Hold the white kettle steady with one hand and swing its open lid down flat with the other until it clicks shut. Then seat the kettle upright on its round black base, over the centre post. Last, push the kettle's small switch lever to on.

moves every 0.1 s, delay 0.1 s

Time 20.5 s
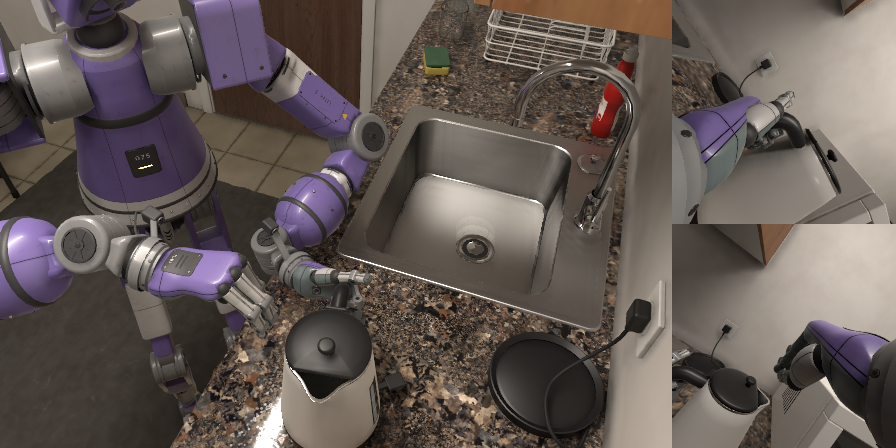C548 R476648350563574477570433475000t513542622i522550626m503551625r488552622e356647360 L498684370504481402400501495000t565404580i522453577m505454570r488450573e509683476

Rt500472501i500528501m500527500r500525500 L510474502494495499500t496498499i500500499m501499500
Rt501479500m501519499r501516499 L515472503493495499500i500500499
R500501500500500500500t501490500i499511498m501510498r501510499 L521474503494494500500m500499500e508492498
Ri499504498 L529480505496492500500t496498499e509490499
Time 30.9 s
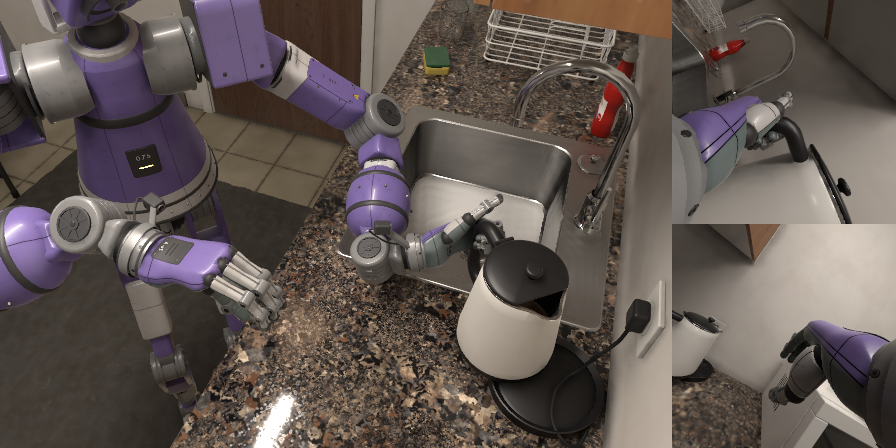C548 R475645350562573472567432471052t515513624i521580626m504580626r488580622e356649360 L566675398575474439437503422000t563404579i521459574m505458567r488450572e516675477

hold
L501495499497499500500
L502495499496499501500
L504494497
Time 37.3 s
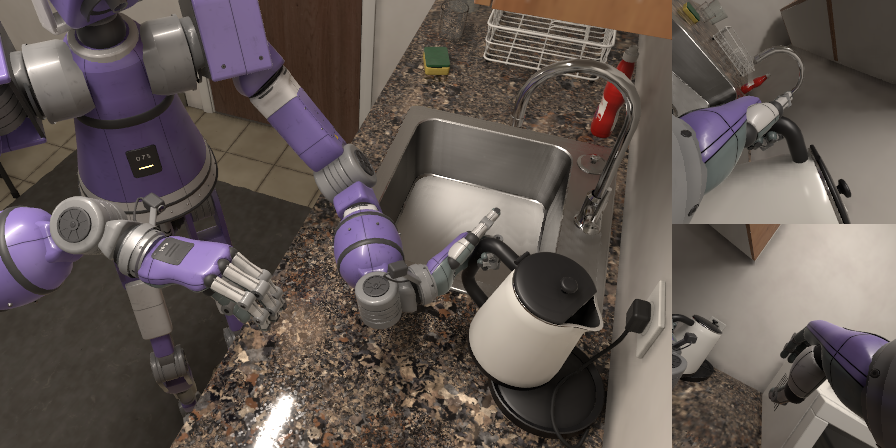C548 R475645350562573472567432471052t515513624i521580626m504580626r488580622e356649360 L568676392594485470470502405000t563403580i522459573m505458567r488450572e502687453

L508501489e493499485
L509500488496500498500
L509500489496500498500
L508501489496500498500
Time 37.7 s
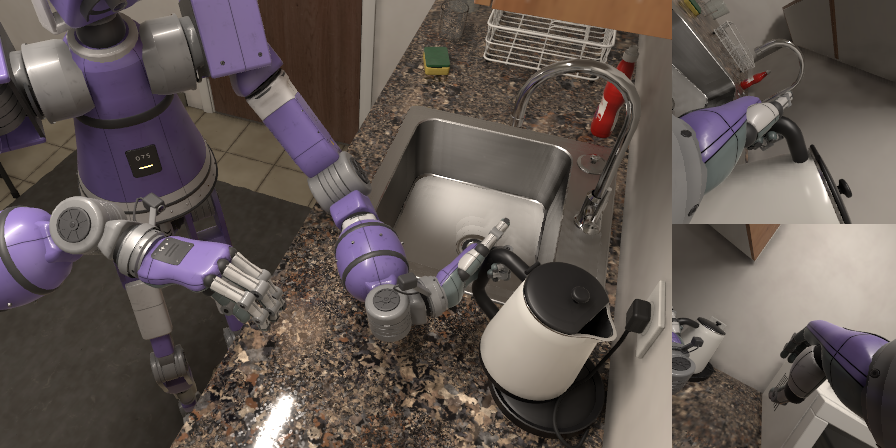C548 R475646350562573472567432471052t515513624i521580626m504580626r488580622e356649360 L572677388594482471470500405000t563403580i522459573m505458567r488450572e500686447

L508502489495500498500
L507503490495500497500
L506504492495500497500
L504505494495500497500
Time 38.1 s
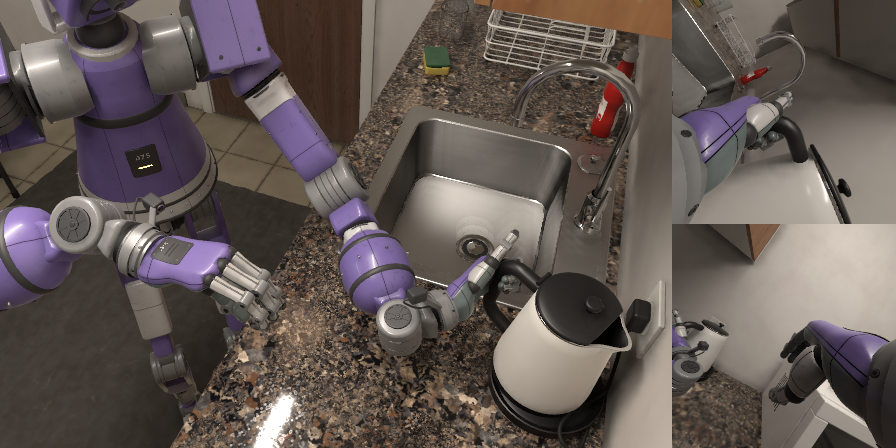C548 R475646350562573472567432471052t515513624i521580626m504580626r488580622e356649360 L575679383593478471470498405000t563403580i522459573m505458567r488450572e499683440

L503505496494500497500
L501502498495500497500
L500502499
hold
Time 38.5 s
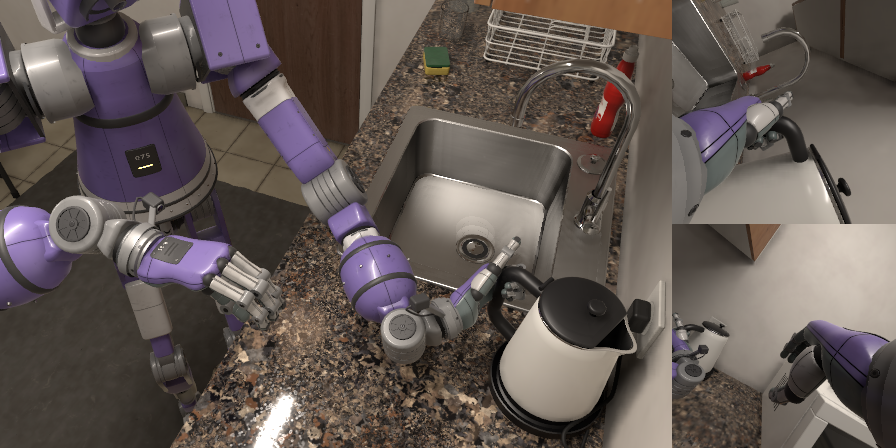C548 R475645350562573472567432471052t515513624i521580626m504580626r488580622e356649360 L576680382593475472470494405000t563403580i522459573m505458567r488450572e498682436

hold
hold
hold
L499504500499500498500r500501500
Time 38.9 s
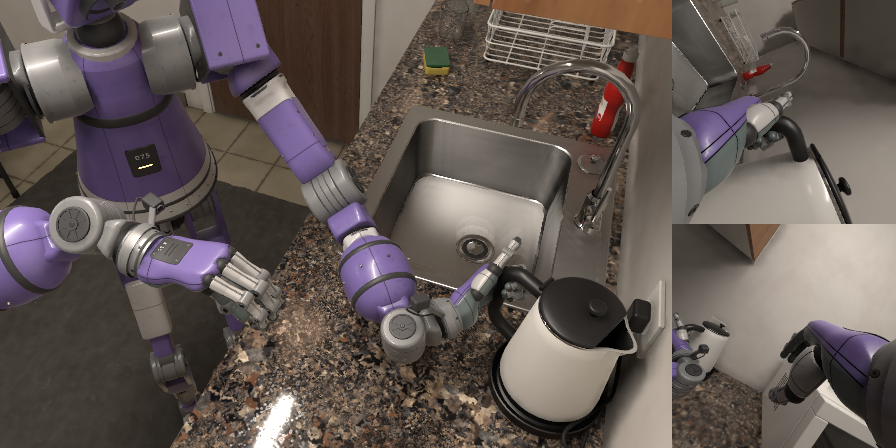C548 R475646350562573473567432471052t515513624i521580626m504580626r488580622e356649360 L576680382593476472470495405000t563403580i522459573m505458567r488450572e498682436

L499505500t501501500i500497505m500498509r500498506
L499505501i500481522m500481533r500488523
L499505501i501465529m499466540r499475530
L500504502i501463524m500466529r499473524
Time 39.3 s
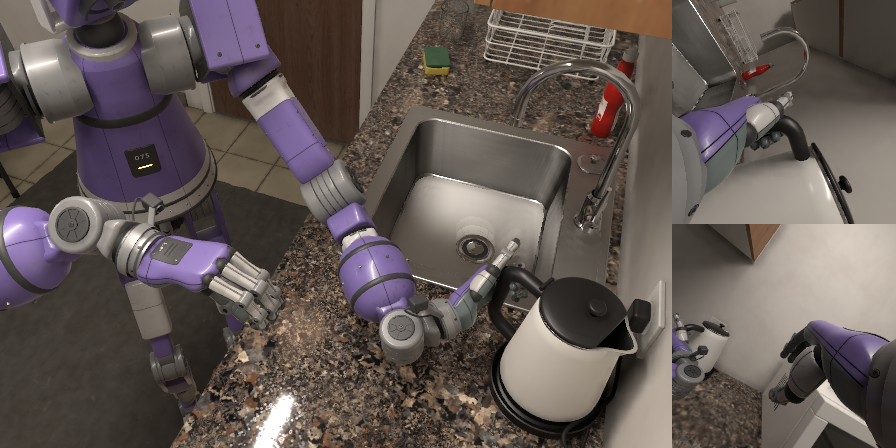C548 R474646350562573473567432471052t515513624i521580626m504580626r488580622e356649360 L576681382593475472469495405000t564404579i522450588m505450590r488445588e497682436

L500502501t501500500i501477510m500478512r499482511
L499502501m500487504
L499502501
L498502503501500500500
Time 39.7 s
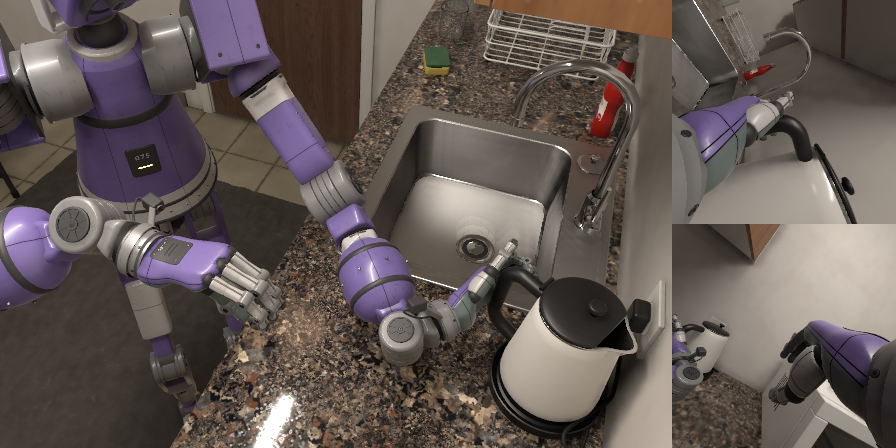C548 R475646350562573473567432471052t515513624i521580626m504580626r488580622e356649360 L575682382592474472470494405000t565404580i523419605m505418611r487422606e497682436

L495501506501500501500m500499500
L491500510502500502500
L488500513503500503500
L485500516504500504500e503511527
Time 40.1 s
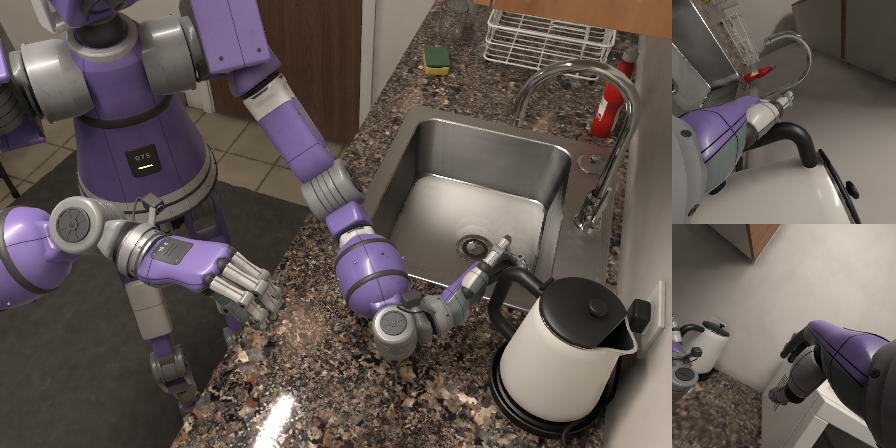C548 R475646350562573473567432471052t515513624i521580626m504580626r488580622e356649360 L573683385593477471470496405000t565404580i523419605m505416611r487422606e497685440

L484501519506500505500
L488502518510502505500
L493503516514505504500
L501504512520508503500
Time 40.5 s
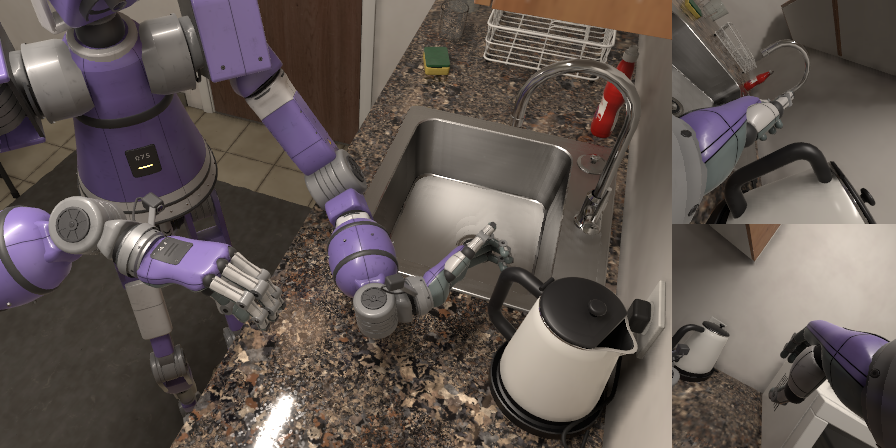C548 R475646350562573473567432471052t515513624i521580626m504580626r488580622e356649360 L567684393594487467468505406000t565404580i523419605m505416611r487422606e498690453

L507505509525510502500
L513506507529512502500e521488539
L516506505531514502500e525481540
L517506505532514502500e525476539
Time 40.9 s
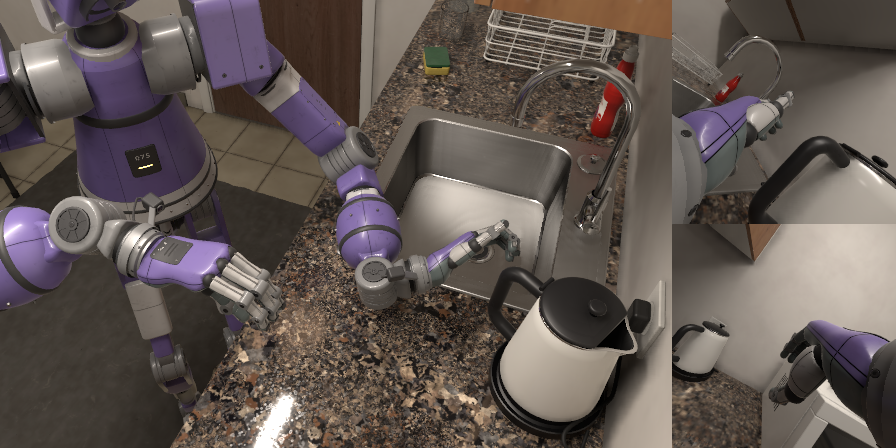C548 R475645350562573473567432471052t515513624i521580626m504580626r488580622e356649360 L570687396587506452453537420000t565404580i523419605m505416611r487422606e504688468

L517506504533515502500
L517505504533515502500
L518505503533515502500
L518506503533514502500
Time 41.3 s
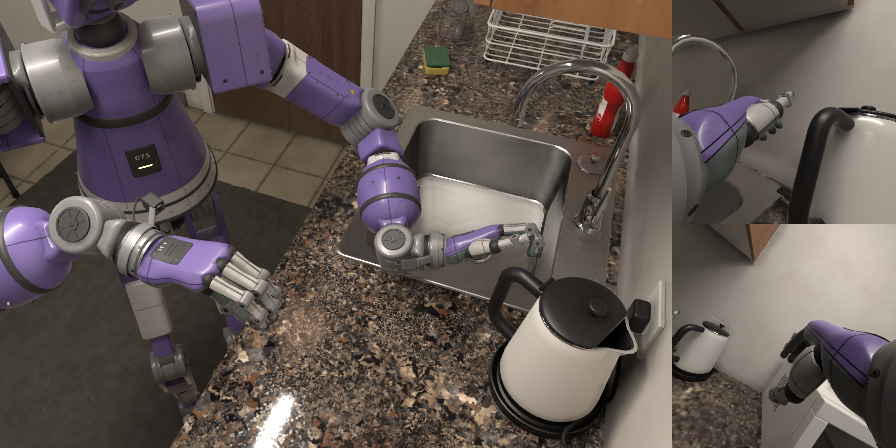C548 R475645350562573473567432471052t515513624i521580626m504580626r488580622e356649360 L577690397575534444438566457000t565404580i523419605m505416611r487422606e514677483

L517506503533514502500
L516506502532514502500
L516505501531514502500
L515505501528513502500
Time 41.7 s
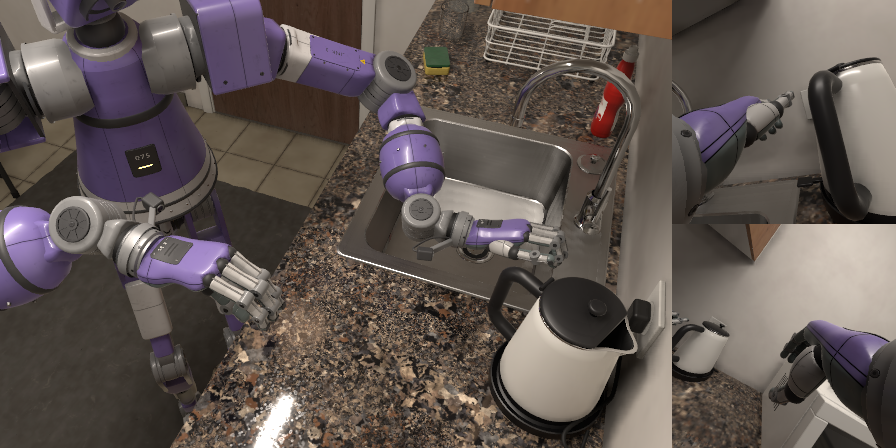C548 R475645350562573473567432471052t515513624i521580626m504580626r488580622e356649360 L584694398563561453432573505000t565404580i523419605m505416611r487422606e522661491

L512504501523511502500
L509503501517507502500
L506501501511504501500
L503501500506502500500
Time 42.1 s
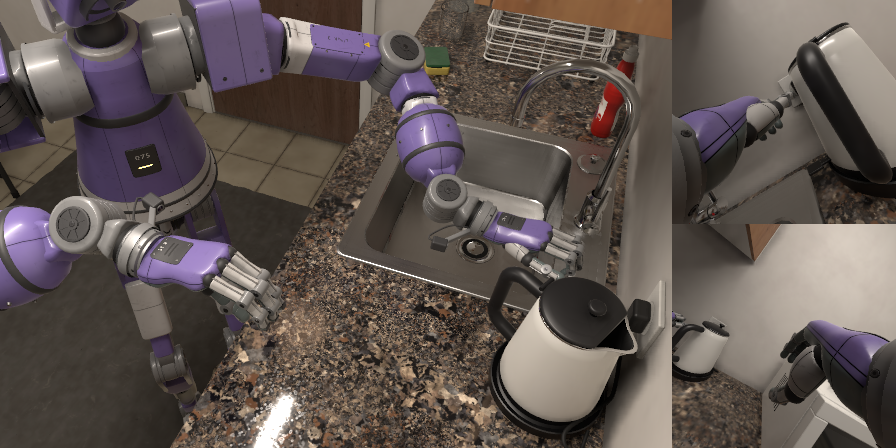C548 R475645350562573472567432471052t515513624i521580626m504580626r488580622e356649360 L588697399556576466433565535000t565404580i523419605m505416611r487422606e526651493

L501500500502501500500
L500500500
hold
hold
hold
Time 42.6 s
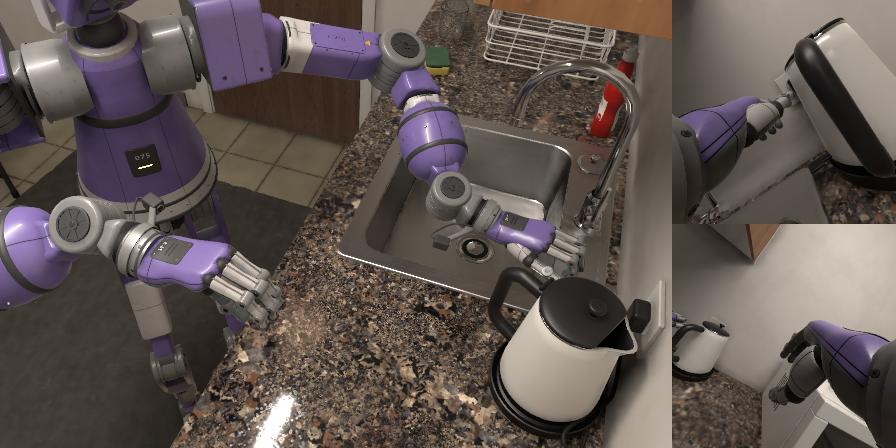C548 R475645350562573472567432471052t515513624i521580626m504580626r488580622e356649360 L589697399556577467434564538000t565404580i523419605m505416611r487422606e526650493

L501501500
hold
hold
L500500499
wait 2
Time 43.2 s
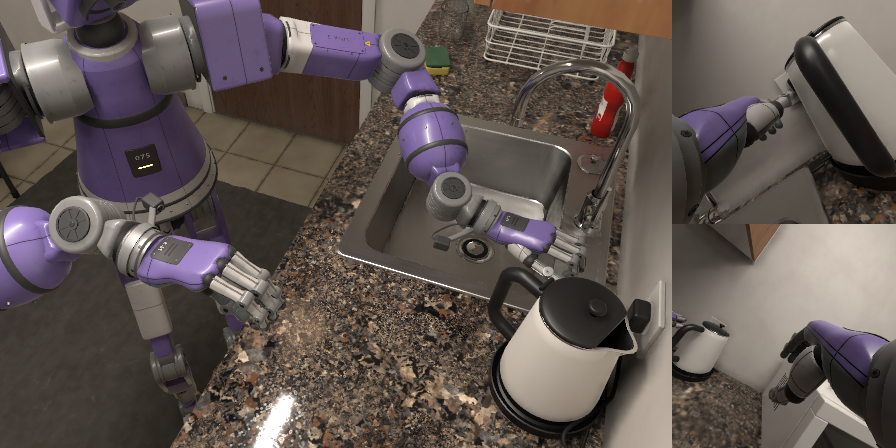C548 R475645350562573472567432471052t515513624i521580626m504580626r488580622e356649360 L589697399556577467434564538000t565404580i523419605m505416611r487422606e526650492

Li500498502m500499500
Lt498498499i501483508m500490505r500496502
Lt495495497i502460506m500468509r499480508
Lt493494497i503452497m500447500r497457506
Lt494494496i502463489m499449489r497449496
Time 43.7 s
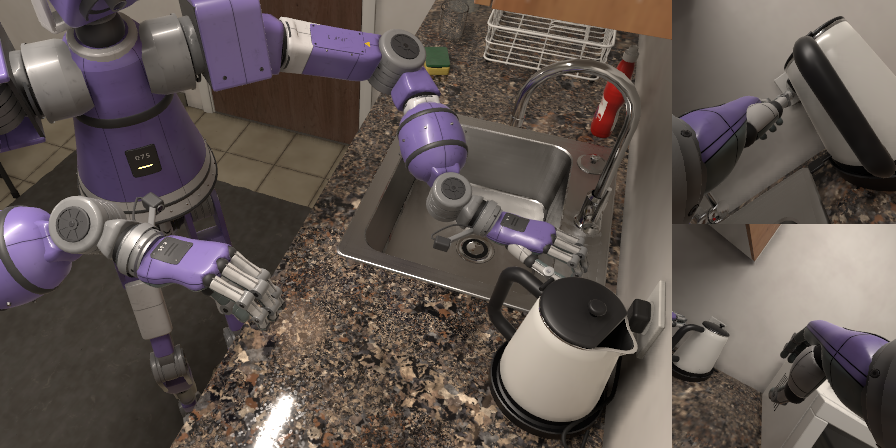C548 R475645350562573472567432471052t515513624i521580626m504580626r488580622e356649360 L589697399556577467434564538000t563402578i524399614m505403618r487415610e526651492

Lt495496497i501480488m500468485r497458485
Li501491492m500487490r498478486
Lt499500501i499500500m500497497
Lt501508506i494522517m499522514r500506505
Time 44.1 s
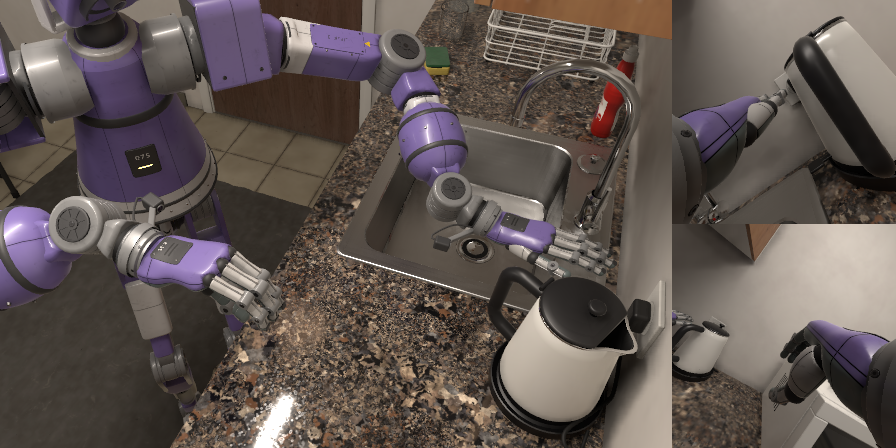C548 R475645350562573472567432471052t515513624i521580626m504580626r488580622e356649360 L589697399556577467434564538026t556396574i526361601m505351606r483359601e526651492

Lt497521512i490554528m499570517r502546521
Lt488534512i493577521m501598483r506589503
Lt475543503i498569506m502577455r507588464
Lt472538495i500538498m502534454r505552447
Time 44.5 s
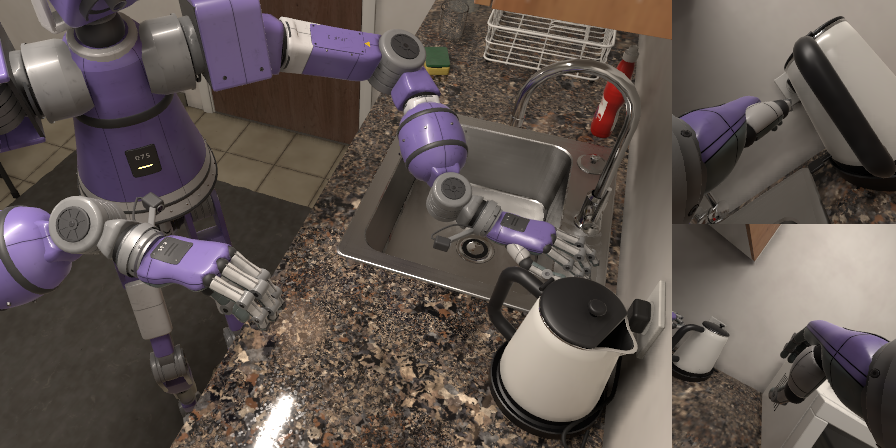C548 R475645350562573472567432471052t515513624i521580626m504580626r488580622e356649360 L589697399556577468434564538000t551415587i517411628m504423620r485408620e526651492

Lt480525494i500511498r502514463
Lt490510495i500503499
Lt495503497i501504499
L501502499t498502499i500502499
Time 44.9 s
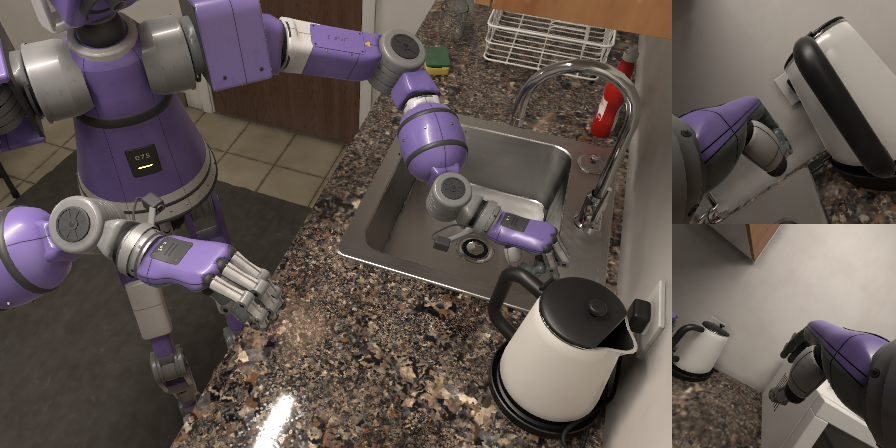C548 R475645350562573472567432471052t515513624i521580626m504580626r488580622e356649360 L589697399556577467434564538000t524453582i517448626m506456575r490460567e526651492

L502505498t498502499i500502500
L504509495t498502499i500502499
L506514492
L507518490
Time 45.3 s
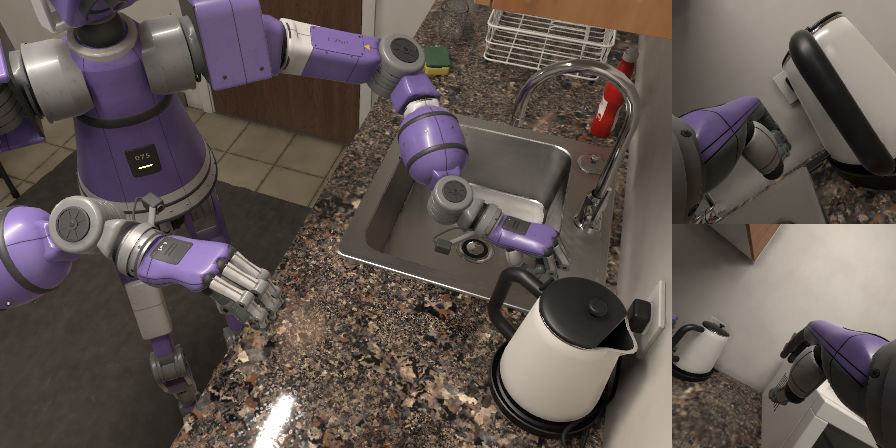C548 R475645350562573472567432471052t515513624i521580626m504580626r488580622e356649360 L590699398556577468434564538000t522455580i517452624m506457574r490460566e526653491

L508520490i500502500
L507518492
L504516495i500501500
L502513497i500499500
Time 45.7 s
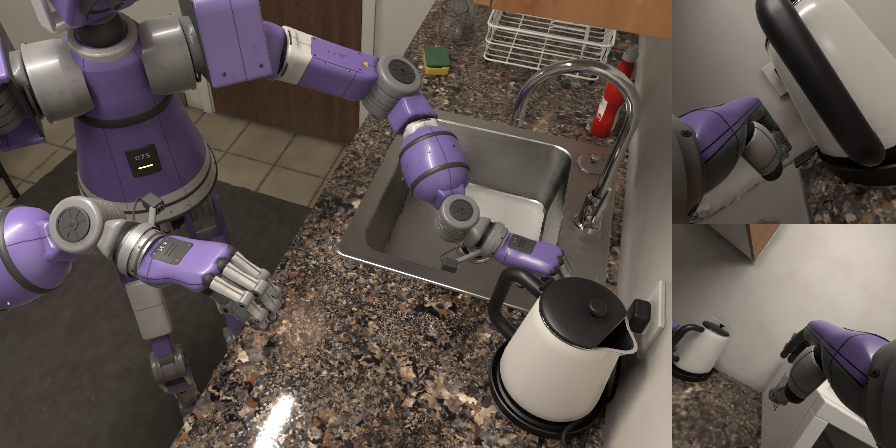C548 R475645350562573472567432471052t515513624i521580626m504580626r488580622e356649360 L593707394555577467434564538000t521456580i517453624m506457574r490460566e524661485

L500512499
L500510500
L500509500
L500508500
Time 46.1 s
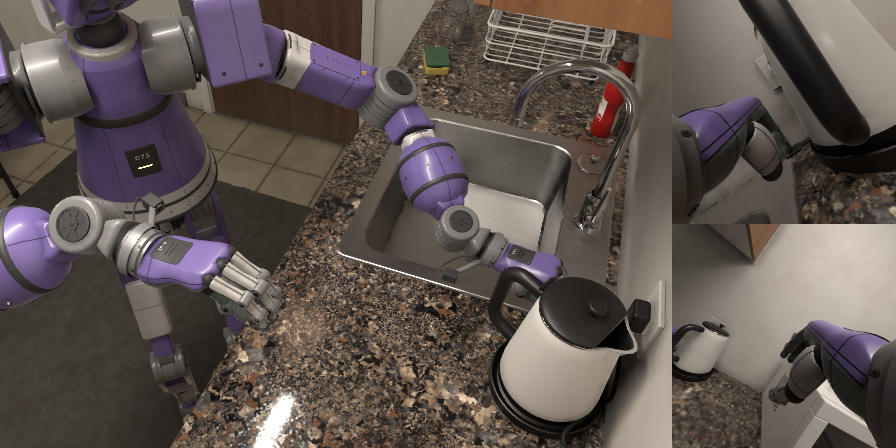C548 R475645350562573472567432471052t515513624i521580626m504580626r488580622e356649360 L593712393556576467434564538000t521456580i518454624m506457574r490460566e522664483

L500506500
L500503500
hold
hold
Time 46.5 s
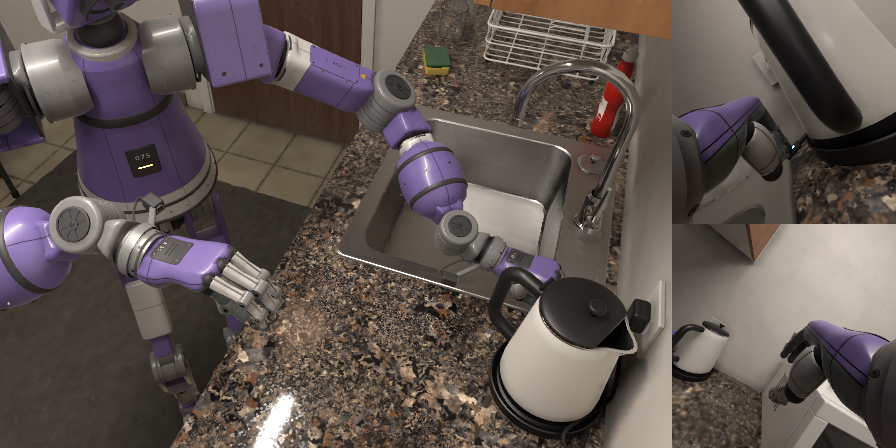C548 R475645350562573472567432471052t515513624i521580626m504580626r488580622e356649360 L593714393556576467434564538000t521456580i518455624m506457574r490460566e522666482

L500498500
L500493501i499497501
L498485502
L495477505i500498501
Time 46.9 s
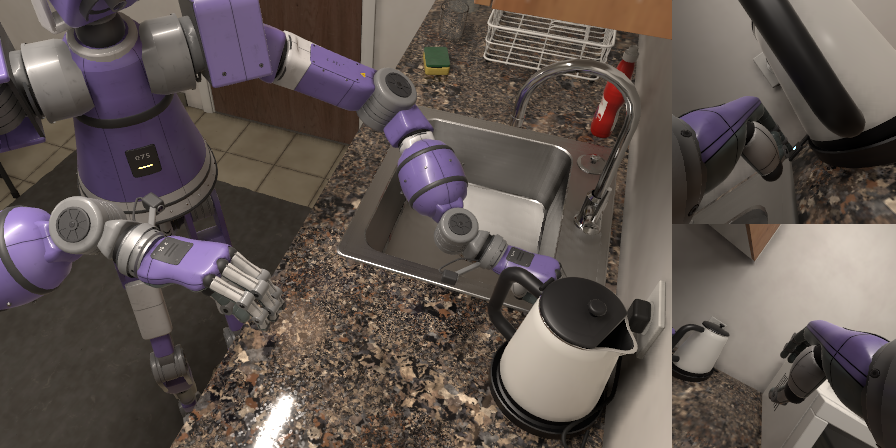C548 R475646350562573473567432471052t515513624i521580626m504580626r488580622e356649360 L593712394555577468434564538000t521456580i517454624m506457574r490460566e522665483

L490471511
L486468516
L486472517
L488480514
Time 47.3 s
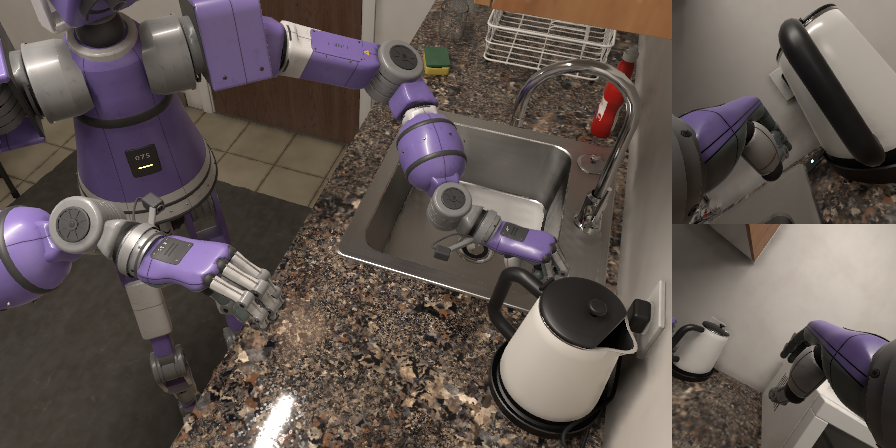C548 R475645350562573473567432471052t515513624i521580626m504580626r488580622e356649360 L589700399556576467434565538000t521456580i518452624m506457574r490460566e525655490

L489485512
L488485510500501500500e505467508
L488486511e505464505
L492488511e502473506
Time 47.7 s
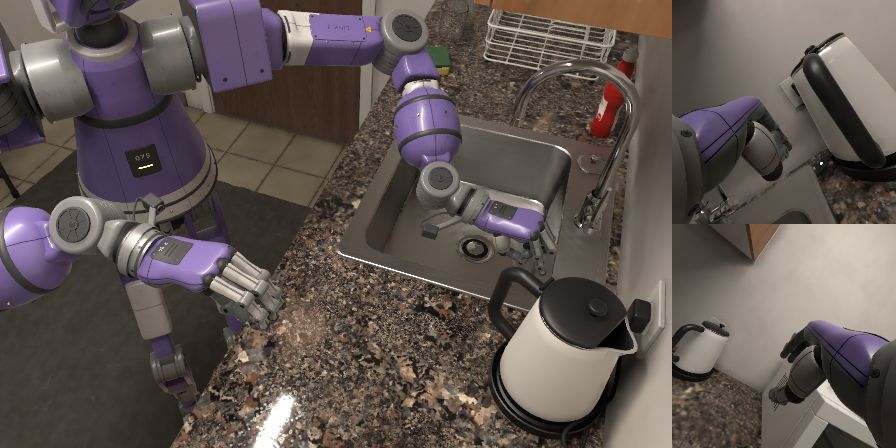C548 R475646350562573473567432471052t515513624i521580626m504580626r488580622e356649360 L584693403556576467434565539000t521456580i518452624m506457574r490460566e527642496

L494492510e500484505
L495494509500500500500
L495495508
L496493508
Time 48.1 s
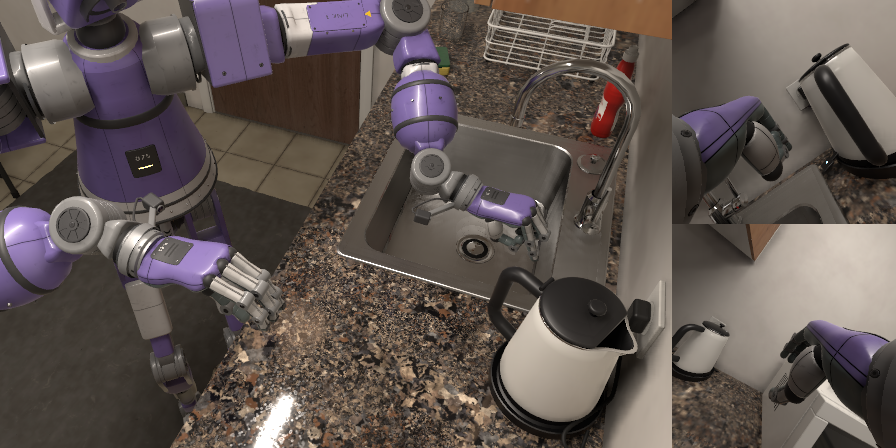C548 R475646350562573473567432471052t515513624i521580626m504580626r488580622e356649360 L581690408556576467434565538000t521456580i518452624m506457574r490460566e528633498

Re500500501 L496493509e500480500
Re500501501 L494492506e502472494
L491492505500501500500e503463485
L489491504e501460483
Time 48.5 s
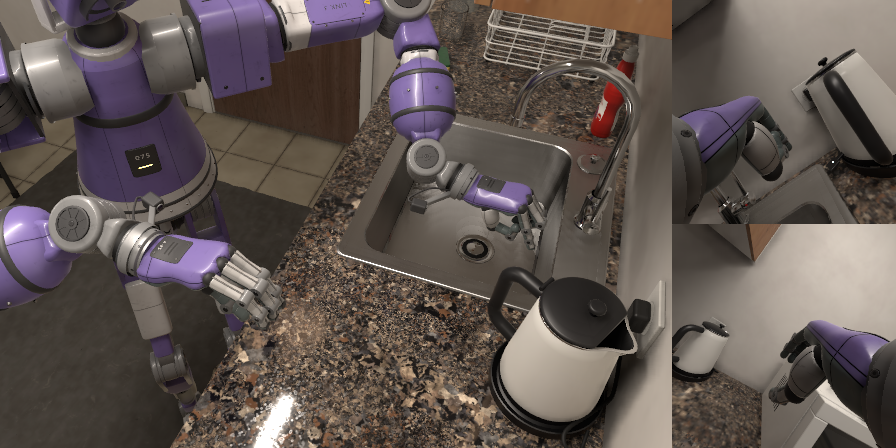C548 R475645350562573472567432471052t515513624i521580626m504580626r488580622e356649360 L579687411556576467434565538000t521456580i518452624m506457574r490460566e527626499

L493494503e500474488
hold
L501499501
hold
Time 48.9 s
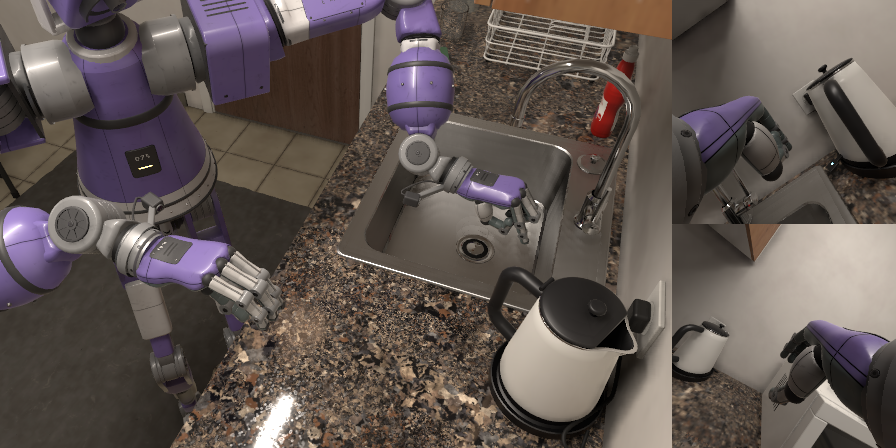C548 R475645350563573472567432471052t515513624i521580626m504580626r488580622e356649360 L577684412556576466435565539000t521456580i518452624m506457574r490460566e528615494

hold
hold
hold
hold
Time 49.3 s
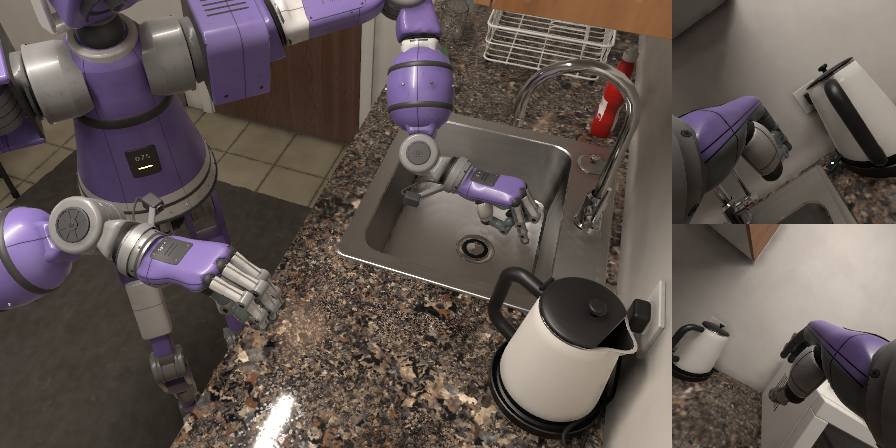C548 R475645350562573472567432471052t515513624i521580626m504580626r488580622e356649360 L577684412556576466435565539000t521456580i518452624m506457574r490460566e528615494

hold
hold
hold
hold
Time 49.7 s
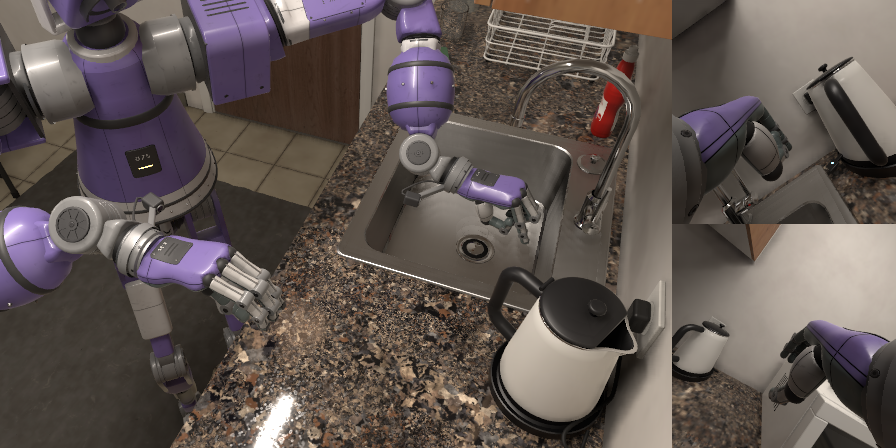C548 R475645350562573472567432471052t515513624i521580626m504580626r488580622e356649360 L577684412556576466435565539000t521456580i518452624m506457574r490460566e528615494

done
